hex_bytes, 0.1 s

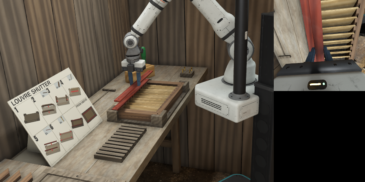R -55 639 1753, 1 100 5, 93 0 -38, 29. Base. Camera 769, -3 36 93, 100 7 0

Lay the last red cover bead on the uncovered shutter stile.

82B921856800800800D32800800800
